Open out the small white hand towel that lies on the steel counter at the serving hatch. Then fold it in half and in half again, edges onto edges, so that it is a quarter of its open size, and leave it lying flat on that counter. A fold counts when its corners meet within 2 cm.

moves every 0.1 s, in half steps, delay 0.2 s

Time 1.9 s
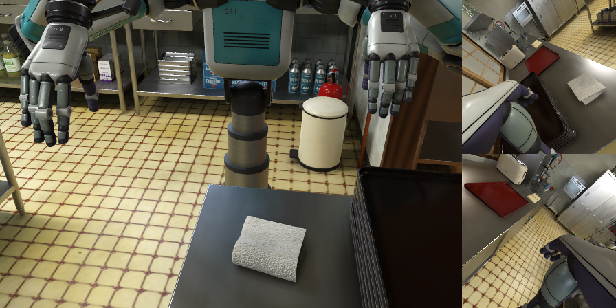C530 R444570393500600500484500401093t515490622i521603619m504605623r487605619l472601598e403563474 L561570415500600500516500599093t515510622i521397619m504395623r488394619l472398598e630567464

hold
Lm500501500
Li498500500m500515501r500508502l500502501
Li496500500m500539494r500536501l501519507
Li495500500m501557477r501558485l504543503
Lm502551466r503560464l509560482
Lm502529471r504538462l509548467
Lr503516472
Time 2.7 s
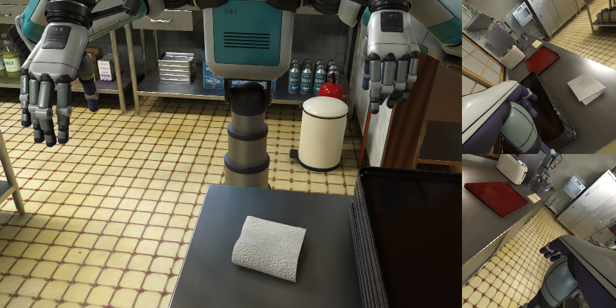C530 R444570393500600500484500401093t515490622i521603619m504605623r487605619l472601598e403563474 L561570415500600500516500599071t515510622i516397619m505452604r489453607l475442602e630567464

Lm501503493l502505487
Ll501501498
Rm500499500 Ll501501498
Ri498500500m500485501r500493502l500498501 Lr500500498
Ri496500500m500461494r500464501l501481507
Ri495500500m501442477r501442485l504457503 Ll501500498
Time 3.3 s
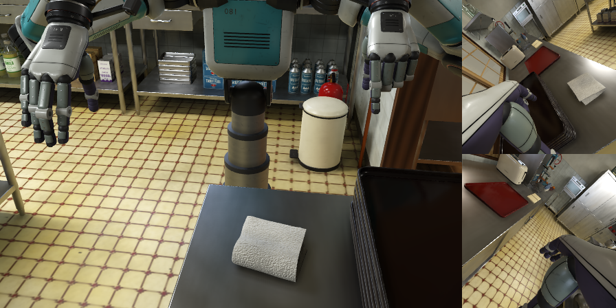C530 R444570393500600500484500401093t515490622i521603619m504601623r487604620l472601599e403563474 L561570415500600500516500599065t515510622i516397619m507464587r492468579l481467572e630567464

Rm502449466r503439464l509440482 Ll501500499
Rm502471471r504462462l509452467
Rr503484472
Rm501497493r501496490l502495487
Rm500499497r500499494l502498494
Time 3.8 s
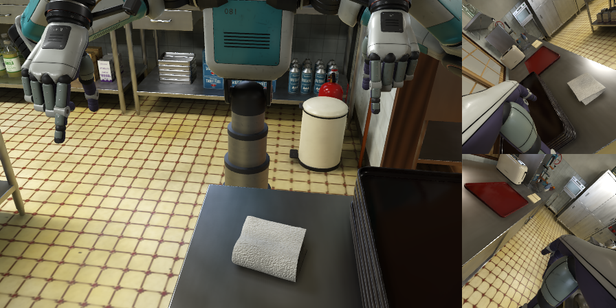C530 R444570393500600500484500401066t515490622i516603619m506538591r491533587l480536581e403563474 L561570415500600500516500599065t515510622i516397619m507464587r492468578l481468571e630567464

R510508507496502491500t500504500i499497501 L487512494496502501500t500496500i499503501e503498503
R529522516493506479500t500508500i499494502 L468532482491504502500t500492500i499506502e498502499
R539532524491506473500t500510500i499491503 L455542475487504502500t500490500i500509503e486518492
R543536525488506470500t500511500i500490503 L454546472486506504500t500489500i500510503
R543536525488508470500t500511500i500490502 L454548472486506504500t500489500i500510502
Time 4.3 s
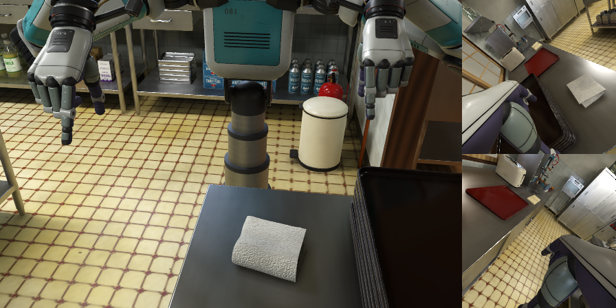C530 R448573395510599496481498402057t515496622i515599620m506537587r491532579l482532571e402568478 L557575412499600496518504598057t515504622i515401620m507464587r492468578l481468571e629569464

R543534525490508470500t500511500i500489502 L454546472487504502500t500489500i500510502
R543534525490508468500t500510500i500489501 L453546474485504502500t500490500i500511501
R543536525490508468500t500507500i500490501 L454548472484506504500t500493500i500510501e470550502
R542536527488506469500t500506500i500494500 L458550473484506504500t500494500e473550509
R540536526488506469500t500504500i500496500 L463554477484506504500t500496500i500504500
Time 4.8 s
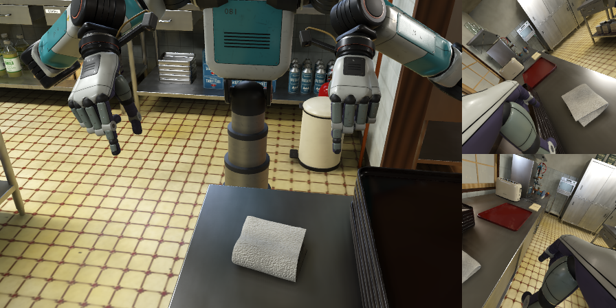C530 R463584402541590483472495404031t515513622i515581623m506536587r491532579l482532571e401582488 L542590403495598481523519595031t515487622i515419623m507464587r492468578l481468571e621581462

R541536524490508470500t500505500i500499500 L471560479484506504500t500495500i500501500
R543536523490508470500t500505500i500497500 L478566481482506505500t500495500i500503500
R545536523488508470500t500501500i499500500 L482568482481506507500t500499500i499500500
R545538525488506470500t500500499i500501500 L484568485482508505500t500500499i500499500
R532528518492504477500t500501500i500499500 L491548489486506504500t500499500i500501500
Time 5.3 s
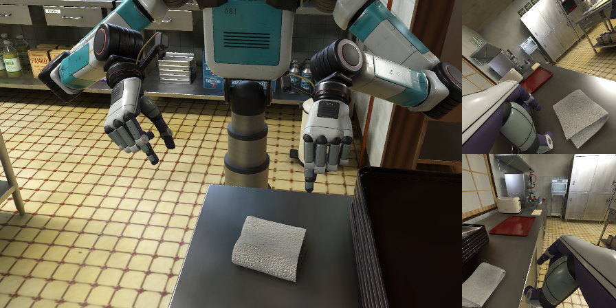C530 R474593408561574472465494407022t515519622i515576623m506536587r491532579l482532571e405596502 L535605397491594468527533590022t515481622i515424623m507464587r492468578l481468571e618592469

R514512508t500502500i500497500 L497520495t500498500i500503500
hold
hold
L499500502
hold
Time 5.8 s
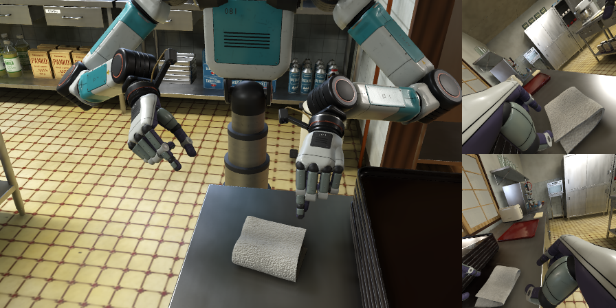C530 R480597410569564467461494408020t515521622i515574623m506536587r491532579l482532571e408602508 L533613395487591462529540587020t515479622i515426623m507464587r492468578l481468571e618595473

L499504504498500499500
L498528516496500501500t500503500i500497500
L495550526493500502500t500504500i500496500
L497546518t500504500
R500498500 L497532503
L495516488
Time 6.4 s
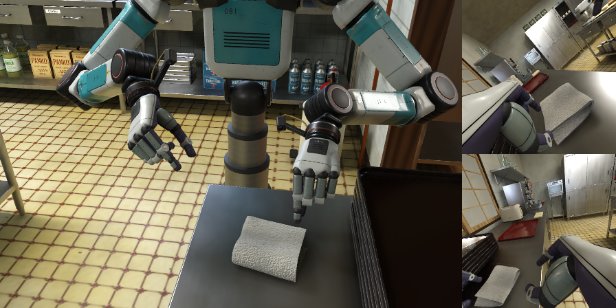C530 R480597411569564467461494408020t515521622i515574623m506536587r491532579l482532571e408602508 L532621398486590459529544585024t515482622i515423623m507464587r492468578l481468571e618599479

L493506479
L493498475e490498478
L491494474
L491492474
L492492477
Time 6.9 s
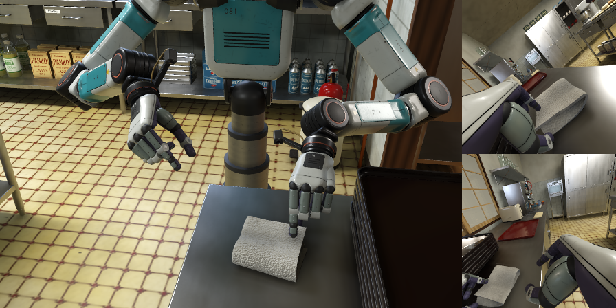C530 R480597410569564467461494408020t515521622i515574623m506536587r491532579l482532571e408602507 L530624393486590458529544585026t515483622i515422623m507464587r492468578l481468571e615600475

R501498502 L495492488
hold
R501500498
L502498501
hold
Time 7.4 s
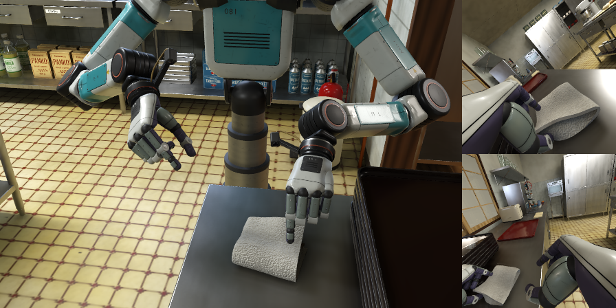C530 R480597411569564467461494408020t515521622i515574623m506536587r491532579l482532571e408602508 L529622390486590459529544585026t515483622i515422623m507464587r492468578l481468571e613600473

R500500500
R499500502 L499500504
hold
L499498502
hold
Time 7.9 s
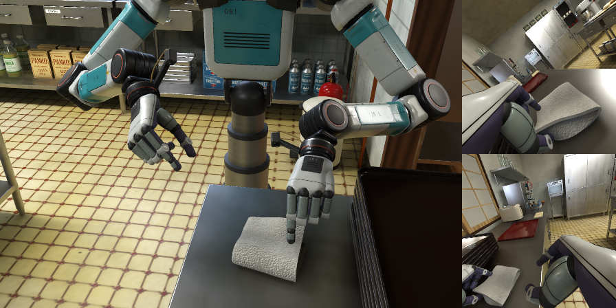C530 R480597411569564467461494408020t515521622i515574623m506536587r491532579l482532571e408602508 L529622390486590458529544585026t515483622i515422623m507464587r492468578l481468571e613601473

R500498500
Lt500499500i500497500
Lt500495500
L501496502t500492500i500501500
L501492502t500489500i500506500
L501492502t500489500i500507500
L501492502t500492500i500506500
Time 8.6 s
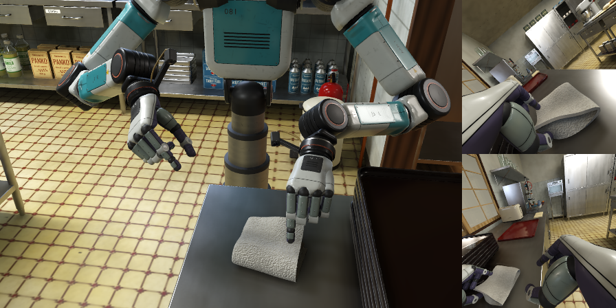C530 R480597410569564467461494408020t515521622i515574623m506536587r491532579l482532571e408602507 L529622390486590458529544585021t515478622i515421623m507464587r492468578l481468571e613600473

L501492504t500498500i500506500
L501492504t500498500i500508500
L499492502t500501500i500505500
L499492502t501489496i502514497m500501498r500501498l501500498
L501494504t500499500i500502500m499500500r500501500l501500500
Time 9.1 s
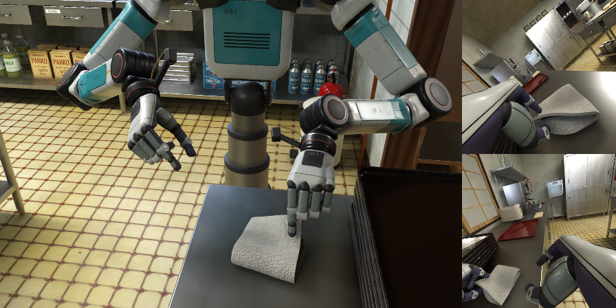C530 R480597410569564467461494408020t515521622i515574623m506536587r491532579l482532571e408602507 L529620391486590458529544585006t515469622i515432623m507464587r492468578l481468571e614600473

L501494502t500495498i500505499r500500499l501500500
L501494502t502484493i503517495m500501498r500501497l501501498
L501492502t504470484i506533486m501502496r500501496l501501496
L501492504t504469483i506533484m501502496r500501496l502501496
L499492504t502475489i504525489m500502496r500501496l502500496
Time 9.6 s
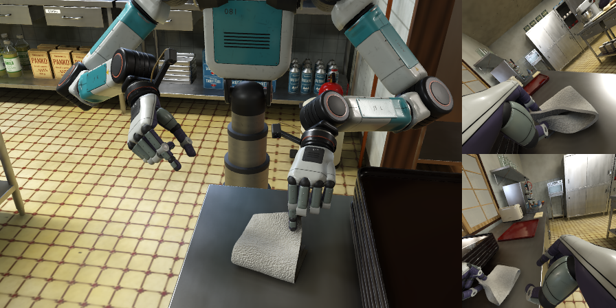C530 R480597410569564467461494408020t515521622i515574623m506536587r491532579l482532571e408602507 L529618391486590459529544585000t517461619i517443621m506465584r492470576l482469568e614599473

L499492502t501483494i503518494m500502496r500501496l502500496
L499494502t500488496i502514495m500501496r500501496l501501496
Lt498491497i499511496m500501496r500501496l501501496
L502498501t498491498i496507497m500501496r500501496l500501496
Lt500493499i499506498m500501496r500501496l500500498
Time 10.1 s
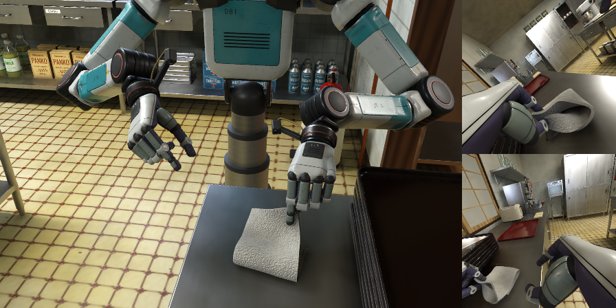C530 R480597410569564467461494408020t515521622i515574623m506536587r491532579l482532571e408602507 L529617392486590458529544585000t517461621i520443621m507467579r492471571l483469562e614599473

Lt501495499i500504499m500500497r500500497l500499500
Lt501496499i500503499m500499500r500499499l500499503
Lt501496499i500502499m500499503r499499502l500499505
Lt501497499m500499505r499499503l500499505
Li500502500m500499503r500499503l500500502
L498496499t501501500i500498500m500499503r500499503l500500502
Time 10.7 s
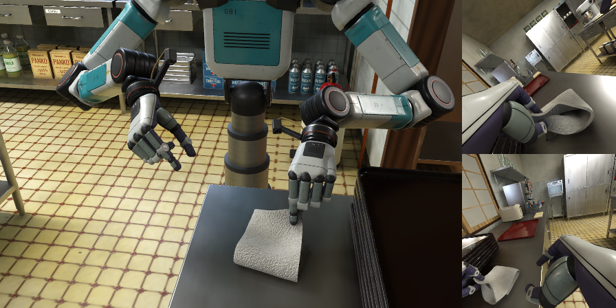C530 R480597410569564467461494408020t515521622i515574623m506536587r491532579l482532571e408602507 L529616392486590458529544585000t514462622i516442621m507467577r492471570l483469562e615599473

L499494498t501506500i499494501m500498505r500499503l500500502
L499494498t501507500i499493501m500497505r500499503l500500502
L500494500t501506500m500498506r500499503l500499502
L500494500r500499504l500499506
L501494498
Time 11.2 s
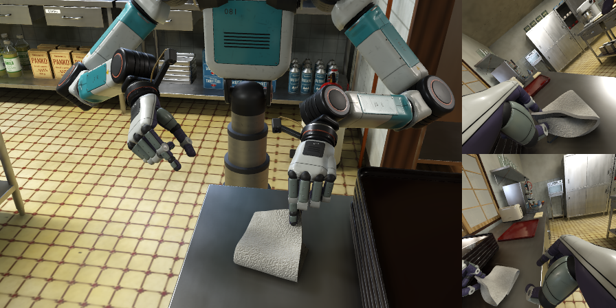C530 R480597410569564467461494408020t515521622i515574623m506536587r491532579l482532571e408602507 L529615391486590458529544585003t515468622i516436622m507464583r492469575l482469565e614599472

L499494498l500499504
L499494498
L498494499
L500494500
hold
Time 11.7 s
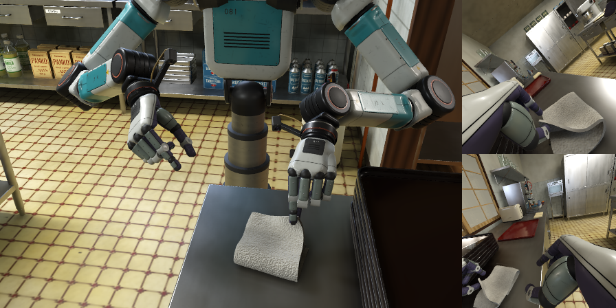C530 R480597410569564467461494408020t515521622i515574623m506536587r491532579l482532571e408602507 L529614391486590459529544585006t515470622i515435623m506464586r492468578l482468570e614598471

hold
L500498500
hold
hold
L499506498
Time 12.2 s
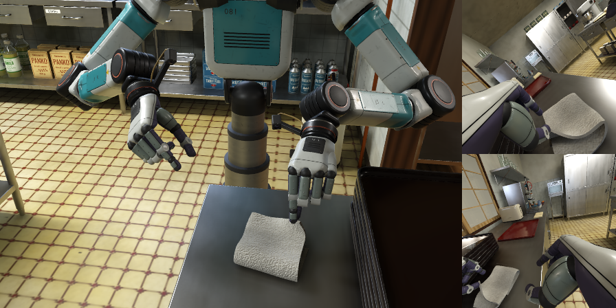C530 R480597410569564467461494408020t515521622i515574623m506536587r491532579l482532571e408602507 L529613391486590458529544585006t515470622i515435623m506464586r492468579l482468570e614598471

L499512496
L499512496
L499510498
L499508498
hold
hold
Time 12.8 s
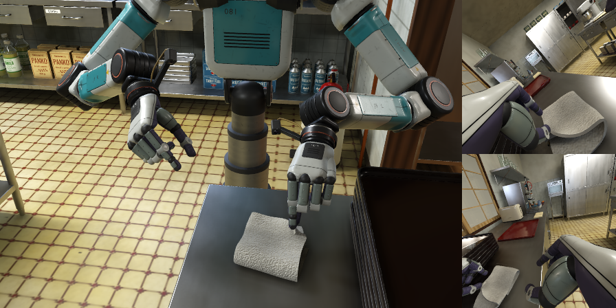C530 R480597410569564467461494408020t515521622i515574623m506536587r491532579l482532571e408602507 L528616390486590458529544585006t515470622i515435623m506464586r492468579l482468570e613599471

L499498502
Lt500502500i500499500
L502500507t500505500i500495500
L507500512t500507500i500493500
L508500517t500505500i500495500
L506502516
